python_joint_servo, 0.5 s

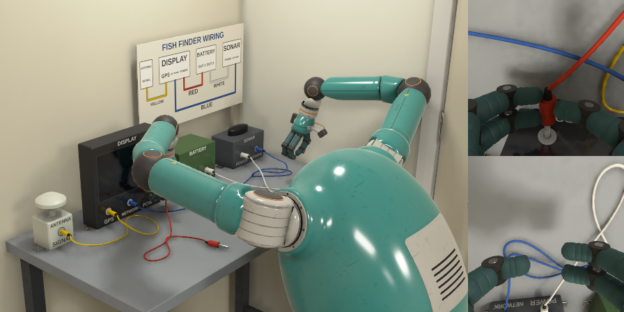R joints 59 114 -33 104 113 -69 -76, 483 -451 85, 23 11 -97, -6 99 10, 27, tips 0 -23 129, 12 22 130, -12 22 130. L joints 120 32 -77 63 88 -81 -33, 644 -20 38, 18 -9 -98, 2 100 -9, 9, tips 0 15 129, 12 -11 131, -12 -11 131. Torso joints 357. Base. Camera -684 1293 869, 59 -73 -35, -77 -63 1
right.servo_j([1.036, 1.993, -0.568, 1.812, 1.965, -1.199, -1.334])
right.gripper.move(0.027)
right.move_thumb(0.000, -0.023, 0.129)
right.move_index(0.012, 0.022, 0.130)
right.move_middle(-0.012, 0.022, 0.130)
left.servo_j([2.100, 0.553, -1.339, 1.093, 1.540, -1.414, -0.582])
left.gripper.move(0.009)
left.move_thumb(0.000, 0.015, 0.129)
left.move_index(0.012, -0.011, 0.131)
left.move_middle(-0.012, -0.011, 0.131)
torso.move(0.357)
base.move(0.000, 0.000, 0.000)

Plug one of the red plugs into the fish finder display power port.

right.gripper.move(0.028)
right.move_index(0.012, 0.021, 0.130)
right.move_middle(-0.012, 0.022, 0.131)
left.servo_j([2.101, 0.533, -1.336, 1.038, 1.540, -1.413, -0.618])
left.gripper.move(0.000)
left.move_thumb(0.000, 0.000, 0.119)
left.move_index(0.012, 0.001, 0.125)
left.move_middle(-0.012, 0.001, 0.123)
